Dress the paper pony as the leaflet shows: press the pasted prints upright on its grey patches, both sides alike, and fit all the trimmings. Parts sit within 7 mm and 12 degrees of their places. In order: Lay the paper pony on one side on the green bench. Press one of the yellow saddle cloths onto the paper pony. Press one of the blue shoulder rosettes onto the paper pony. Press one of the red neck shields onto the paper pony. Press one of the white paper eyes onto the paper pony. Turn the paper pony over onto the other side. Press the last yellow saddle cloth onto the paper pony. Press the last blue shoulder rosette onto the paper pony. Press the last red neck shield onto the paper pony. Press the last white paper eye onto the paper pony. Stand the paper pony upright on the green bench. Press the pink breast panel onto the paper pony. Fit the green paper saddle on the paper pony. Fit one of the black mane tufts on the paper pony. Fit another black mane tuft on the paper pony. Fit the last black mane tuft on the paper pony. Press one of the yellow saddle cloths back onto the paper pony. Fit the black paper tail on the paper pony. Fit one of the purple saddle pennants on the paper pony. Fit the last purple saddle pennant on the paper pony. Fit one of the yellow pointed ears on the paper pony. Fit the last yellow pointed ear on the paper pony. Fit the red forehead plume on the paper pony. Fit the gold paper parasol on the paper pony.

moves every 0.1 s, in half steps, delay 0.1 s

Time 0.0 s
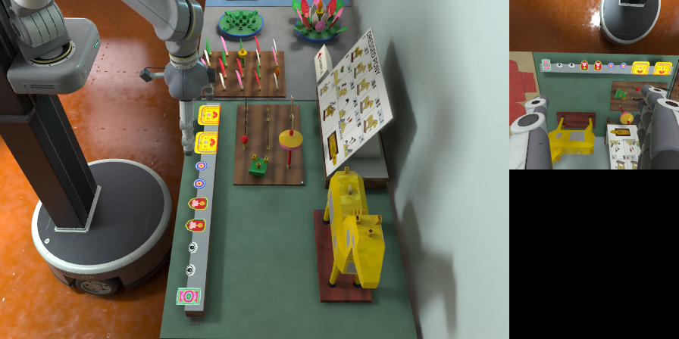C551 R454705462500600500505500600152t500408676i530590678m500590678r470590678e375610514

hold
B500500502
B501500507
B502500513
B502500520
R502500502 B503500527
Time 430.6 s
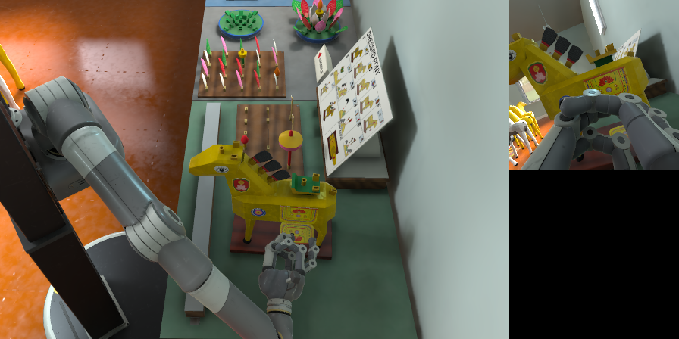C551 R510769418510484598590544498042t500519663i530475619m500584671r470475619e439716389

R500500504502494534500t500502498m500504500
R500498504504494534500t500502497m500504500
R500498504504494536500m500504500
R500500506504494536500t500501497m500504500
R500500506504494534500t500501497m500504499
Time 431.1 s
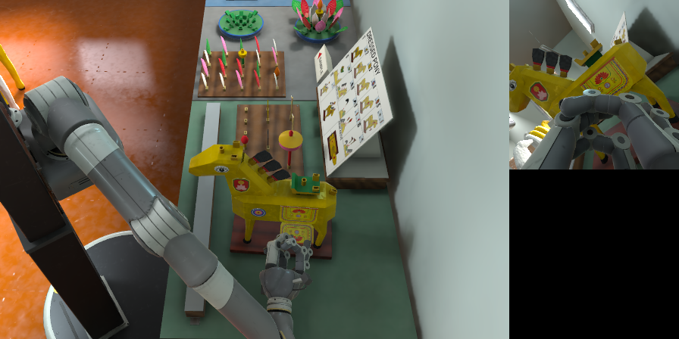C551 R510769419510484598570572505047t500521659i530475619m500591671r470475619e441715390

R500500504504494534500t500502497m500505499
R500500504504494534500t500502497m500505499e500496502
R500500506504494534500t500502497
R500500506504494534500t500502497m500504499e500496502
R502500506502494536500t500502497m500504499
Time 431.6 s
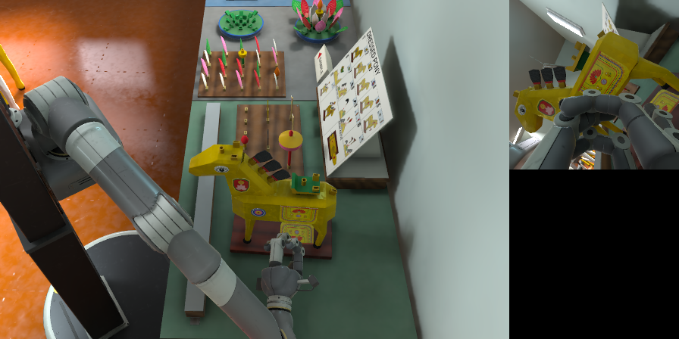C551 R510769420510483598542590511051t500523655i530475619m500598670r470475619e443714392

R500500506504494536500t500502497m500504499e502494502
R500498506504494534500t500502497m500504499
R500500504503494530500t500502497m500504499e496498498
R502500504503496524500t500501497m500504499
R500500504503498518500t500501497m500504499
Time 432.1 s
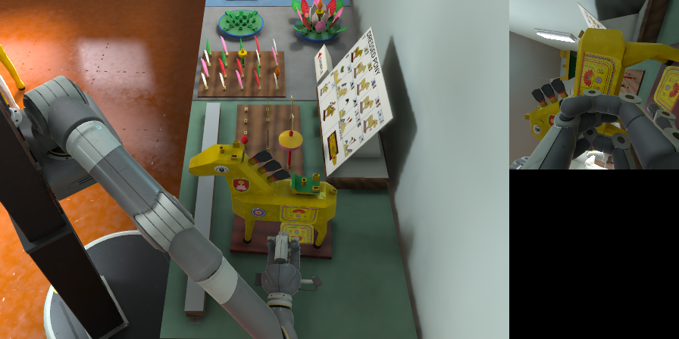C551 R510769422509483598510598516056t500526651i530475619m500604668r470475619e444712392

R500498504501498514500t500501497m500504498
Rt500501497m500505498
R500500500500500502500t500501496m500505498
Rm500504498
Rt500501496m500504498
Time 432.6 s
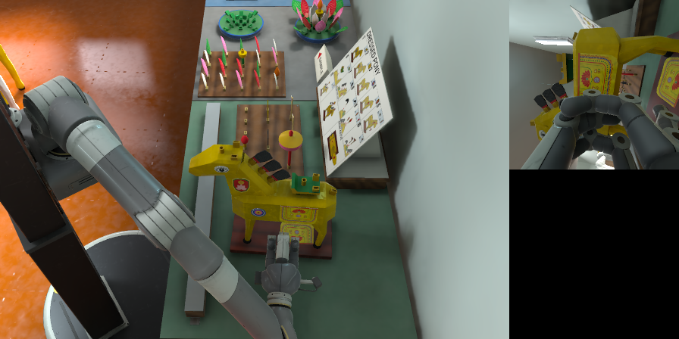C551 R510769422510483598502599517062t500527646i530475619m500612665r470475619e444712392

Rt500501496m500505497
Rt500501496
R500502504498500500500t500501496m500504497
R502504510496500500500t500501496m500504497
R503504516492500502500t500501496
R503504516492500502500t500501496
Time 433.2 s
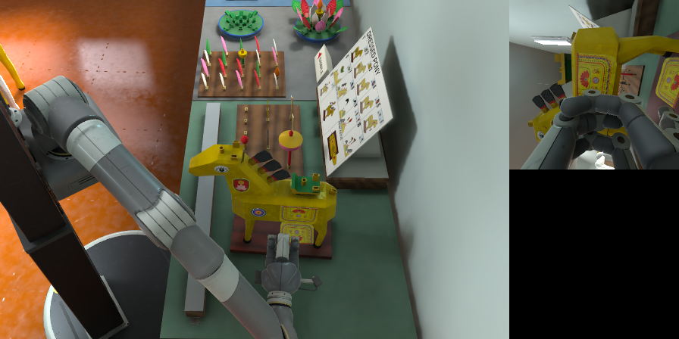C551 R511770423510484598502599515066t500529640i530475619m500618661r470475619e445711393

R503504516492500500500t500501496m500502499
R501506516490500500500t500501496
R503504514490500502500t500501496m500502499
R503506514492500502500t500500496m500503498
R504504510t500499498m500504497
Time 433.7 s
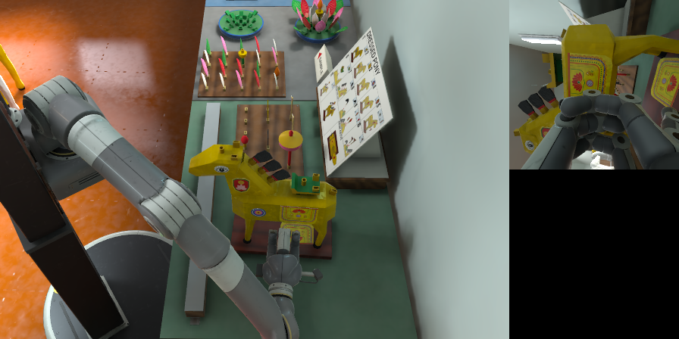C551 R511771428510493599501600507069t500530633i530475619m500622659r470475619e448703395

R502502504498500500500t500499498
R498500502t500499497
Rt500500496
Rt500501496m500501499
Rt500500497
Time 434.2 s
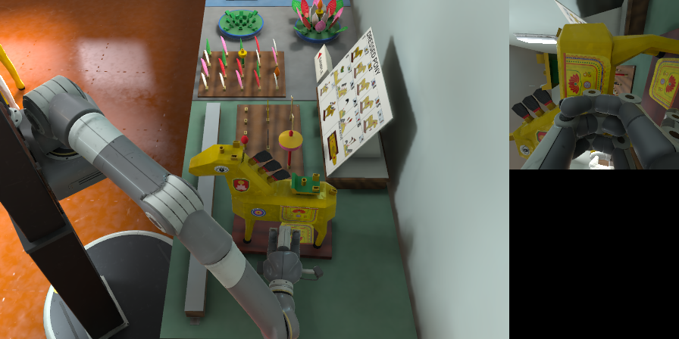C551 R512772429510495599501600505074t500529629i530475619m500626656r470475619e449702396

Rt500499497m500501499
Rt500499497m500501499
R500502500504500500500t500500497
R500504502508500500500t500501498
R500506502510500498500t500500496
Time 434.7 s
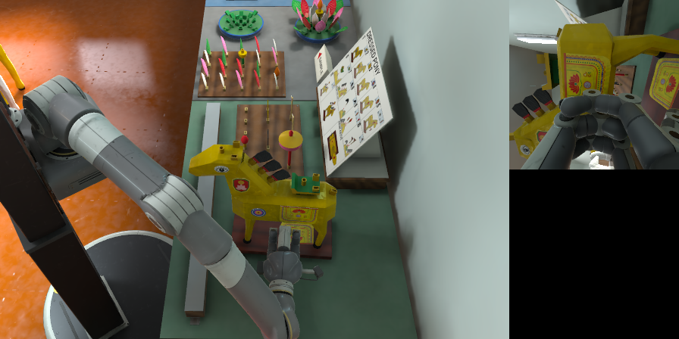C551 R512772429510494599501600506074t500529624i530475619m500627655r470475619e449703395

R500502500510500498500t500499497
R498504500510500498500t500499498
R500504500508500498500t500500501
R500508504506500500500
R500508504504500500500t500500499
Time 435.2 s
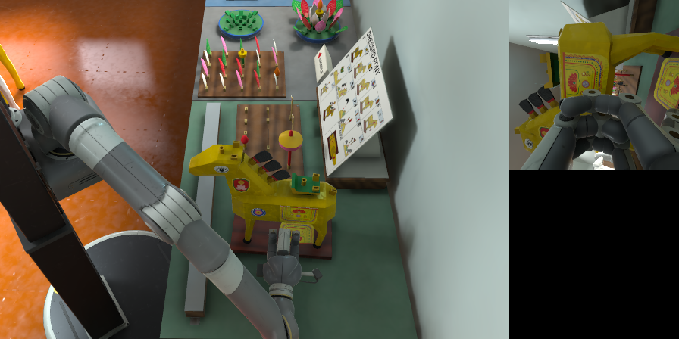C551 R512773429510485598502599515075t500529621i530475619m500627655r470475619e447711395

hold
Rt500500499
Rt500500501
hold
Rt500499499
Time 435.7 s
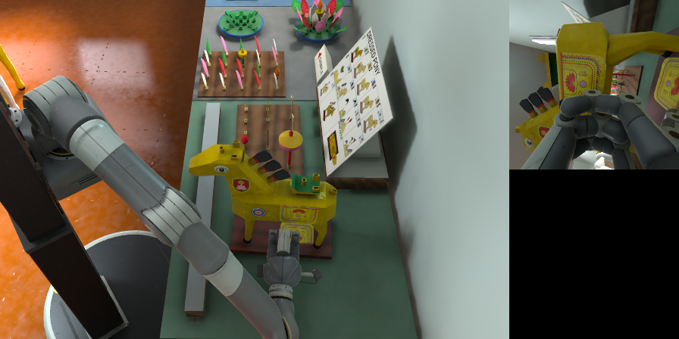C551 R512774430510483598502599517075t500529621i530475619m500627655r470475619e447713396

Rt500499499
Rt500500499
R500500502t500501502
Rt500501502
Rt500500499
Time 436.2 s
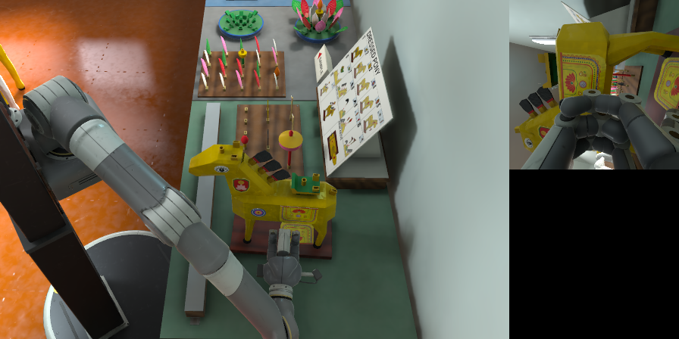C551 R512774430510483598502599517074t500529621i530475619m500627655r470475619e447713396

Rt500499498
Rt500500499
Rt500500502
Rt500501502
Rt500500499
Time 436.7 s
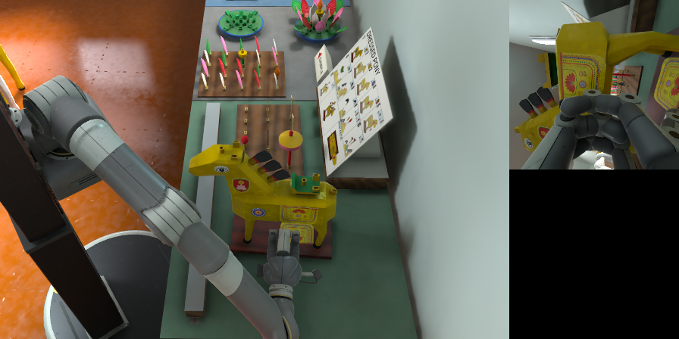C551 R512774430510483598502599517074t500529621i530475619m500627655r470475619e447713396

R500502500t500499498
Rt500499499
Rt500500502
Rt500501502m500504496
Rt500500499
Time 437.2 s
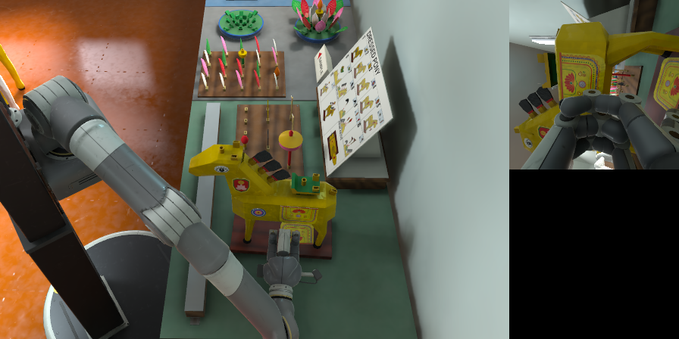C551 R512775430510483598502599517075t500529621i530475619m500627655r470475619e447714396

Rt500499498
Rt500500499m500504496
Rt500501502
Rt500501502
R500502502t500500499
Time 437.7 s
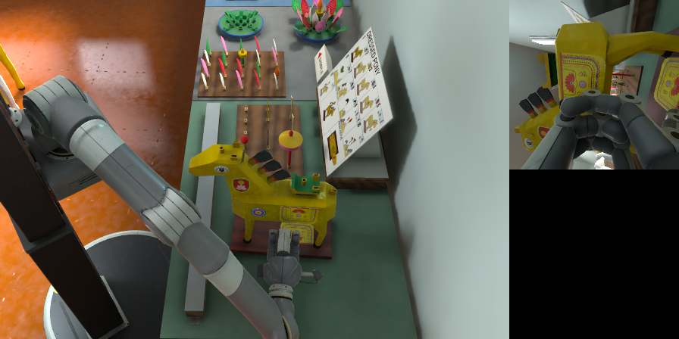C551 R512774430510483598502599517075t500529621i530475619m500627655r470475619e447714396

R500502504t500499498m500504496
R500502506498500500500t500499499
R500502508496500500500t500500502
R500502508t500501502
R502502508498500500500t500500499
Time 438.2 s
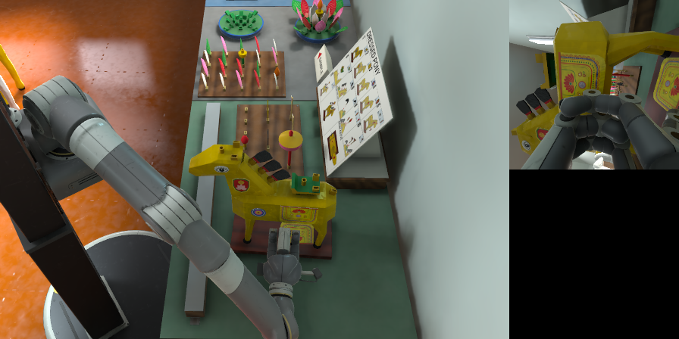C551 R512774431510485598502599515075t500529621i530475619m500628654r470475619e448711396

R502504508t500499498
R500502510498500500500t500500499
R500502510t500500502
R500504510500498500500t500501502
R500504508t500500499
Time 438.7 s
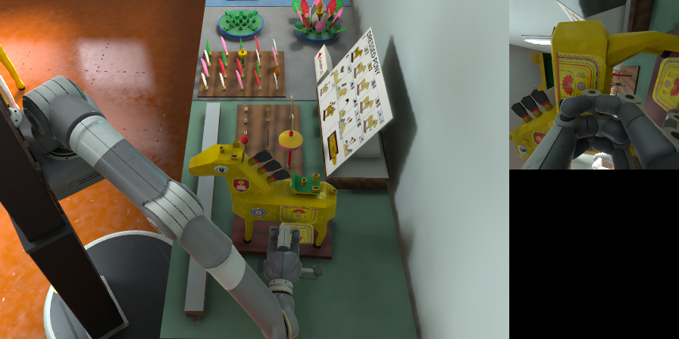C551 R512774432510488599501599512075t500529621i530475619m500628654r470475619e449708396

Rt500499498
R500504506t500500499
Rt500500502
Rt500501502
Rt500500499
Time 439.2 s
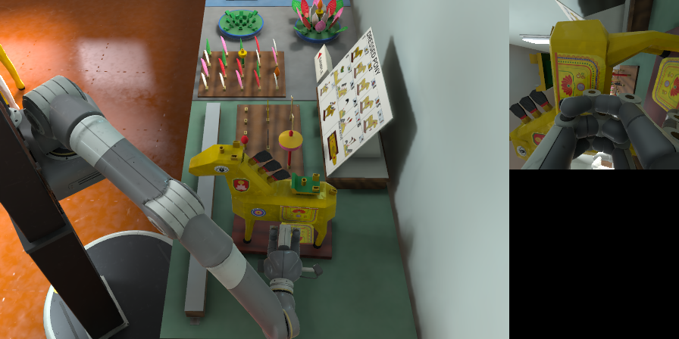C551 R512774432510489599501599511075t500529621i530475619m500628654r470475619e449707397

Rt500499498
R500504508t500499499
R500504510t500500502
R500504510t500501502
Rt500500499
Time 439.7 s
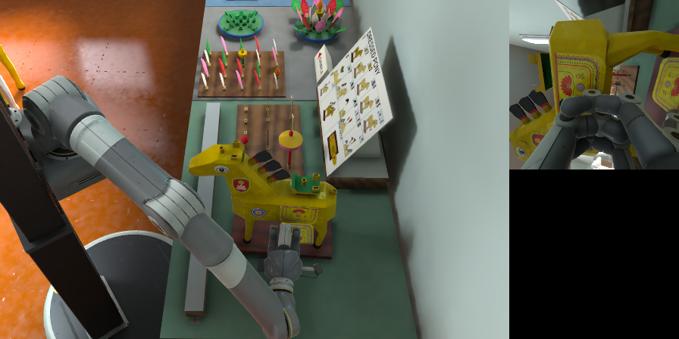C551 R512774433510489599501599510076t500529621i530475619m500628654r470475619e449707397

hold
Rt500500499
Rt500500502
Rt500501502
Rt500500499
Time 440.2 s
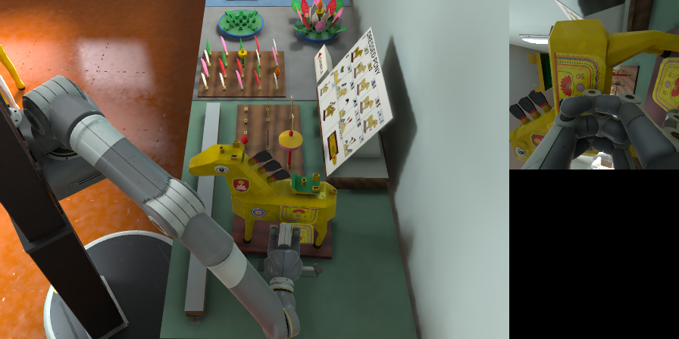C551 R512774433510490599501599510076t500529621i530475619m500628654r470475619e450707397

R500504508t500499498
R500504510t500500499
R500504510t500500502
Rt500501502
Rt500500499
Rt500499498
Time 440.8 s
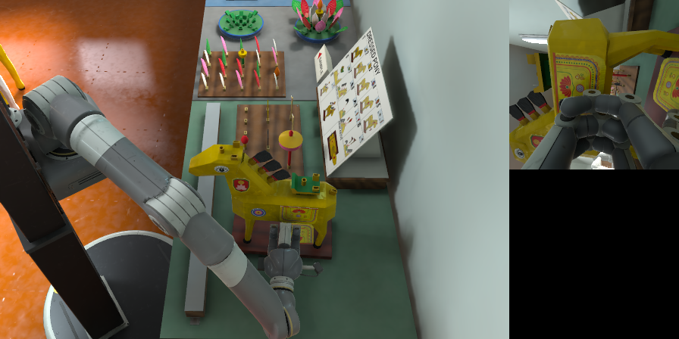C551 R512774434510490599501599510075t500529622i530475619m500628654r470475619e450706397

Rt500499499
Rt500500502
Rt500501502
Rt500500499
Rt500499498
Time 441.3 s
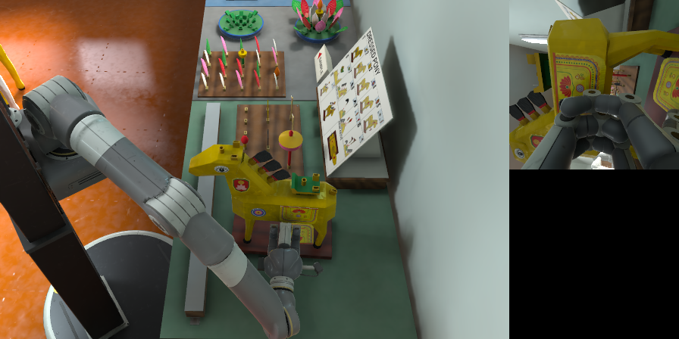C551 R512774434510490599501599510075t500529622i530475619m500628654r470475619e450706397

R498504504506500498500t500500499
R498506504508500498500t500501502
Rt500501502
R500506506508500500500t500500499
R500504506t500499498
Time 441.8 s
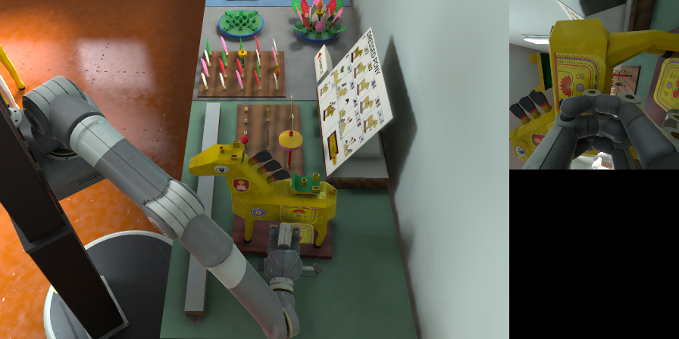C551 R512774433510488599501599512075t500529622i530475619m500627654r470475619e449708397

Rt500499500
R498504504t500500502
Rt500501502
Rt500500499
hold
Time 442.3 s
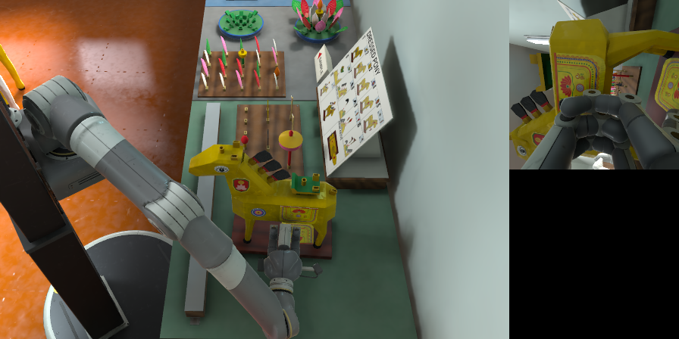C551 R512774433510486599501599514075t500529622i530475619m500627654r470475619e449709397

Rt500500499
R500504506t500500501
R500504510
Rt500500499
hold
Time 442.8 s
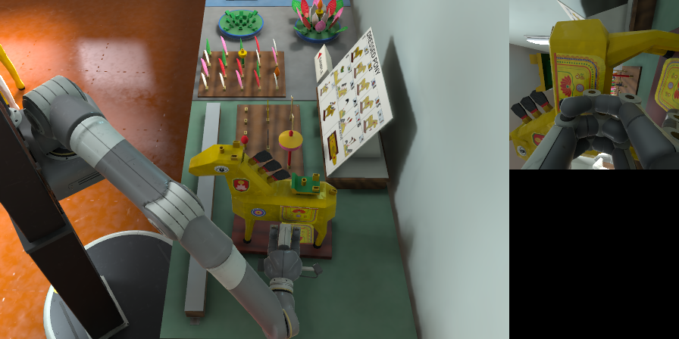C551 R512774434510486599501599514075t500529622i530475619m500627654r470475619e449709397

Rt500500499
Rt500500502
hold
Rt500499499
Rt500499498
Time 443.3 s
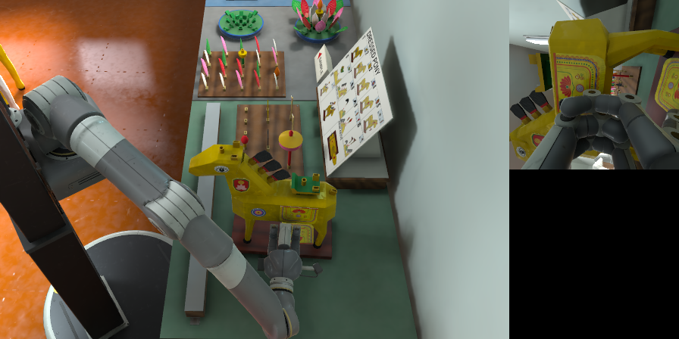C551 R512774434510487599501599513075t500529622i530475619m500627654r470475619e449708397

Rt500500499
R500506508506500498500t500501502
Rt500501502
R500506508508498498500t500500499
Rt500499498
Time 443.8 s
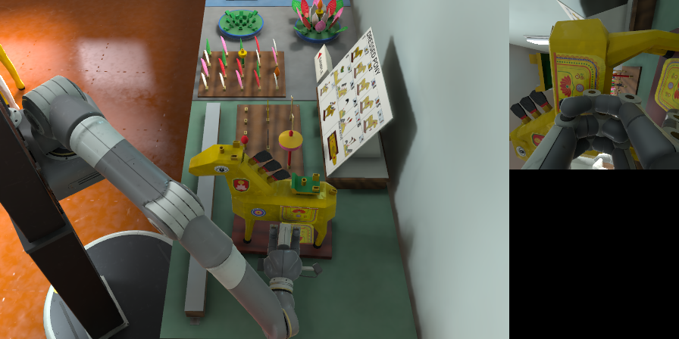C551 R512774434510486599501599513075t500529622i530475619m500627655r470475619e449709397

Rt500500499
Rt500500502
Rt500501502
Rt500500499
Rt500499498
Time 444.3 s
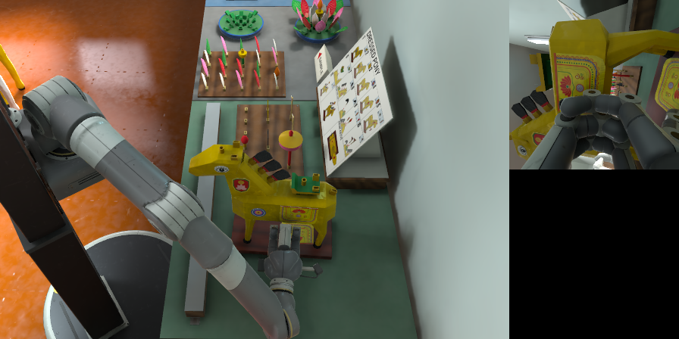C551 R512774433510486599501599514075t500529622i530475619m500627655r470475619e449710397

Rt500499499
Rt500500502
R500504508t500501502
R498504504t500500499
R498502504t500499498
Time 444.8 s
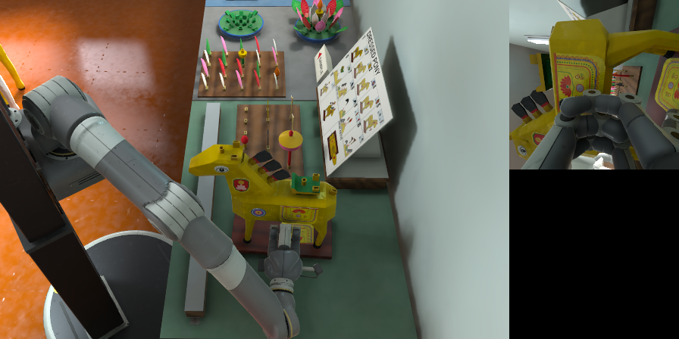C551 R512774433510486599501599514075t500529622i530475619m500627655r470475619e449710397

R500500504t500500499
R500498502t500501502
R500496502t500501502
R500494502t500500499m500503497
R500494502t500499498
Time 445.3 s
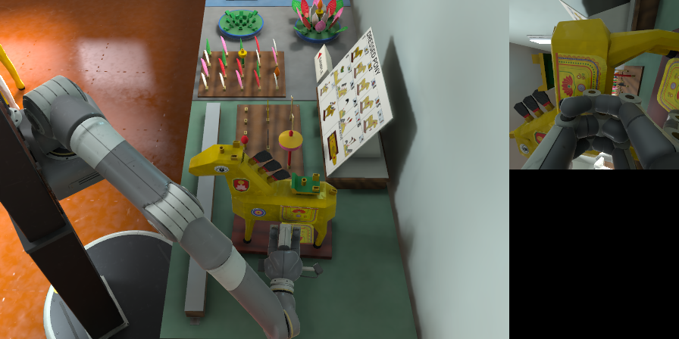C551 R512774433509484598501599516077t500529622i530475619m500630652r470475619e449711397

R500494502t500499499
R500494502t500500502m500498502
Rt500501502m500497504
Rt500500499m500496504
Rt500499498m500497503
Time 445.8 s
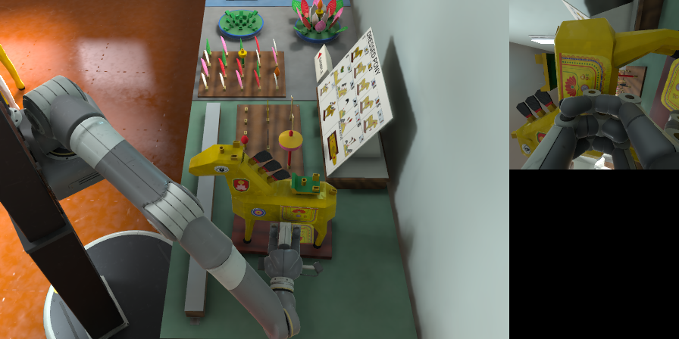C551 R512772434509483598502599517077t500529622i530475619m500630652r470475619e449710397

Rt500500499m500499501
Rt500500502m500502498
Rt500501502
R500500502t500500499
R498500498t500499498
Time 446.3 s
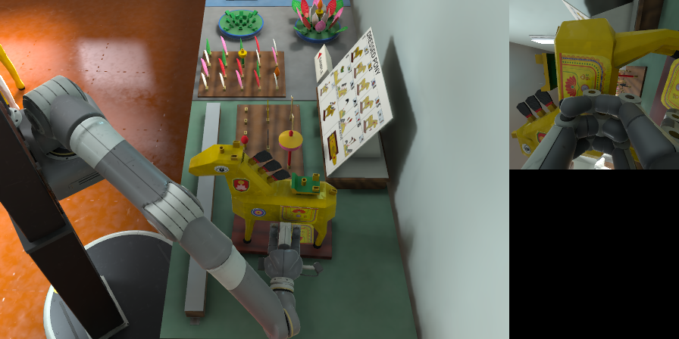C551 R512772434509483598502599517074t500529622i530475619m500627655r470475619e449710397

R497498484502500500500t500500499
R496498466t500500502
R496498458504502500500t500501502
R496496460t500500499
R496496464504500500500t500499498
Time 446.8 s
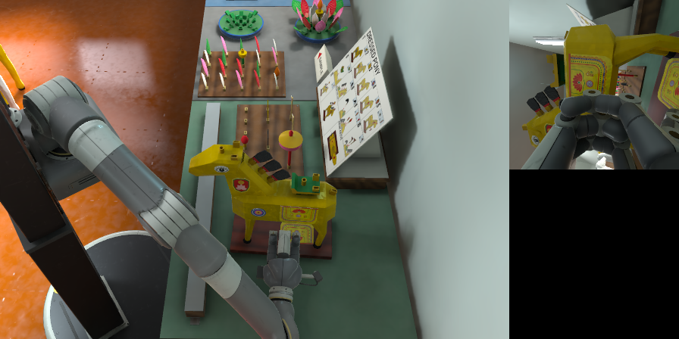C551 R511772427510481598502598519074t500530622i530475619m500627655r470475619e446713395

R495498468t500499499e476536491
R497500482t500500502e482524491
Rt500501502
Rt500500499
R500500500t500499498
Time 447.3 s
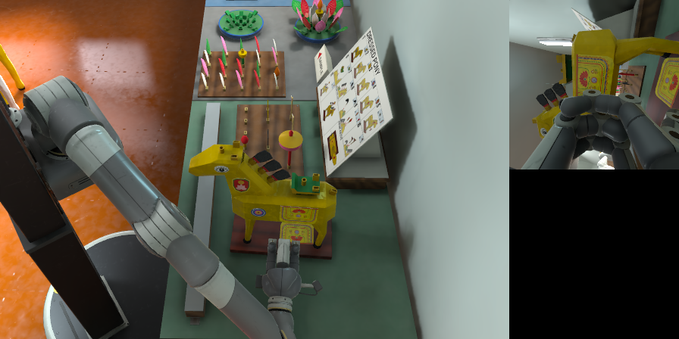C551 R511771421510480597502598520074t500529622i530475619m500627655r470475619e442719393

Rt500500499r500502506
Rt500501502r500504509
Rt500501502
Rt500500499r500505508
Rt500499498r500505508
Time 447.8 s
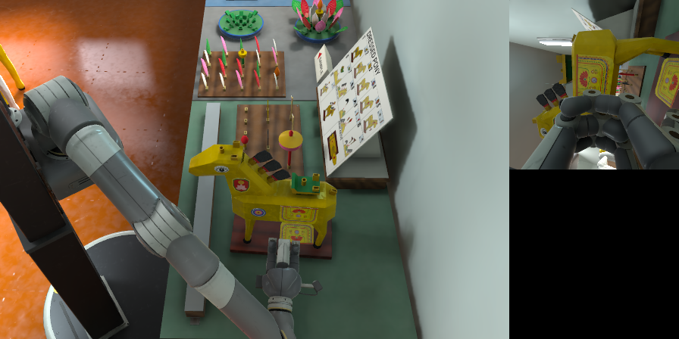C551 R511771421510480597502598520074t500530622i530475619m500627655r470478627e442719393

Rt500499499r500505508
Rt500500502r500506508
Rt500501502r500506508
Rt500500499r500506508
Rt500499498r500507508
